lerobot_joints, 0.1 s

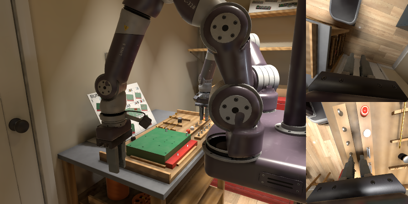R joints 45 41 22 86 1 31 45, 366 -492 88, 0 1 -100, 100 -1 0, 20. L joints 17 10 26 120 0 25 -11, 339 273 179, -1 0 -100, -11 99 0, 20. Torso joints 764. Base. Camera -47 684 494, 52 -82 -24, -84 -54 -3
{"right_j1.pos": 45.1, "right_j2.pos": 41.3, "right_j3.pos": 22.1, "right_j4.pos": 85.9, "right_j5.pos": 0.8, "right_j6.pos": 30.9, "right_j7.pos": 44.8, "right_grip.pos": 21, "left_j1.pos": 17.0, "left_j2.pos": 9.6, "left_j3.pos": 25.8, "left_j4.pos": 119.8, "left_j5.pos": 0.0, "left_j6.pos": 25.1, "left_j7.pos": -10.9, "left_grip.pos": 22, "t1.pos": 764.3, "forward.pos": 0.0, "left.pos": 0.0, "turn_left.pos": 0.0}

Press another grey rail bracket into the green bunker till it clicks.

{"right_j1.pos": 49.6, "right_j2.pos": 44.4, "right_j3.pos": 21.1, "right_j4.pos": 82.3, "right_j5.pos": -0.2, "right_j6.pos": 32.2, "right_j7.pos": 40.9, "right_grip.pos": 21, "left_j1.pos": 17.0, "left_j2.pos": 9.6, "left_j3.pos": 25.8, "left_j4.pos": 119.7, "left_j5.pos": -0.1, "left_j6.pos": 25.1, "left_j7.pos": -10.7, "left_grip.pos": 22, "t1.pos": 764.3, "forward.pos": 0.0, "left.pos": 0.1, "turn_left.pos": 0.0}
